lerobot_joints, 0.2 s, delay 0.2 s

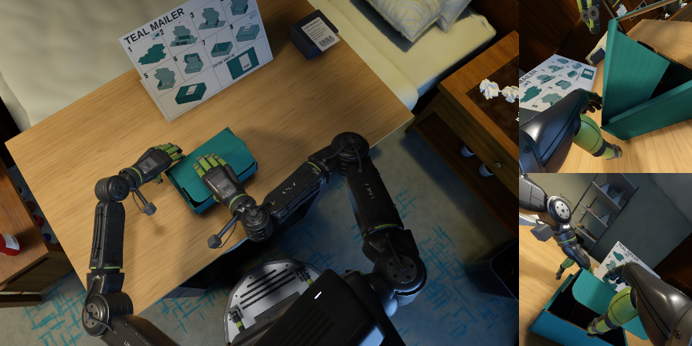R joints 73 22 -86 126 8 -97 84, 469 14 157, 49 7 -87, 86 13 49, 95, tips 15 -8 124, 21 100 126, 4 104 125, -13 102 122, -28 100 104. L joints 59 31 -56 69 96 -56 -53, 598 95 46, 14 -22 -96, -32 91 -26, 84, tips 15 3 124, 21 -97 125, 4 -96 125, -13 -97 121, -28 -97 106. Torso joints 354. Base. Camera 155 45 1125, 26 -15 -95, -49 -87 1
{"right_j1.pos": 72.6, "right_j2.pos": 21.6, "right_j3.pos": -85.7, "right_j4.pos": 125.8, "right_j5.pos": 8.4, "right_j6.pos": -96.6, "right_j7.pos": 84.4, "right_grip.pos": 98, "right_thumb_x.pos": 15.4, "right_thumb_y.pos": -7.5, "right_thumb_z.pos": 124.0, "right_index_x.pos": 20.7, "right_index_y.pos": 100.1, "right_index_z.pos": 125.7, "right_middle_x.pos": 4.0, "right_middle_y.pos": 103.8, "right_middle_z.pos": 125.1, "right_ring_x.pos": -12.5, "right_ring_y.pos": 102.0, "right_ring_z.pos": 122.0, "right_little_x.pos": -27.9, "right_little_y.pos": 100.5, "right_little_z.pos": 104.1, "left_j1.pos": 58.8, "left_j2.pos": 30.6, "left_j3.pos": -56.1, "left_j4.pos": 69.0, "left_j5.pos": 95.8, "left_j6.pos": -55.7, "left_j7.pos": -52.8, "left_grip.pos": 88, "left_thumb_x.pos": 14.6, "left_thumb_y.pos": 2.7, "left_thumb_z.pos": 124.3, "left_index_x.pos": 20.9, "left_index_y.pos": -96.7, "left_index_z.pos": 125.3, "left_middle_x.pos": 3.9, "left_middle_y.pos": -96.4, "left_middle_z.pos": 125.3, "left_ring_x.pos": -12.9, "left_ring_y.pos": -96.9, "left_ring_z.pos": 121.1, "left_little_x.pos": -28.0, "left_little_y.pos": -97.1, "left_little_z.pos": 106.1, "t1.pos": 354.1, "forward.pos": 0.0, "left.pos": 0.0, "turn_left.pos": 0.0}

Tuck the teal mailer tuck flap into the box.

{"right_j1.pos": 75.5, "right_j2.pos": 20.4, "right_j3.pos": -78.4, "right_j4.pos": 122.6, "right_j5.pos": 22.2, "right_j6.pos": -97.5, "right_j7.pos": 79.7, "right_grip.pos": 87, "right_thumb_x.pos": 15.4, "right_thumb_y.pos": -1.8, "right_thumb_z.pos": 124.4, "right_index_x.pos": 21.0, "right_index_y.pos": 95.7, "right_index_z.pos": 125.7, "right_middle_x.pos": 4.1, "right_middle_y.pos": 97.4, "right_middle_z.pos": 125.1, "right_ring_x.pos": -12.5, "right_ring_y.pos": 94.8, "right_ring_z.pos": 122.0, "right_little_x.pos": -27.9, "right_little_y.pos": 95.9, "right_little_z.pos": 106.3, "left_j1.pos": 58.9, "left_j2.pos": 30.6, "left_j3.pos": -56.1, "left_j4.pos": 69.0, "left_j5.pos": 95.8, "left_j6.pos": -55.7, "left_j7.pos": -52.8, "left_grip.pos": 88, "left_thumb_x.pos": 14.6, "left_thumb_y.pos": 2.3, "left_thumb_z.pos": 124.2, "left_index_x.pos": 21.0, "left_index_y.pos": -96.7, "left_index_z.pos": 125.4, "left_middle_x.pos": 4.0, "left_middle_y.pos": -95.8, "left_middle_z.pos": 125.0, "left_ring_x.pos": -12.8, "left_ring_y.pos": -97.0, "left_ring_z.pos": 121.1, "left_little_x.pos": -28.2, "left_little_y.pos": -97.3, "left_little_z.pos": 106.4, "t1.pos": 354.1, "forward.pos": -0.1, "left.pos": 0.0, "turn_left.pos": 0.0}
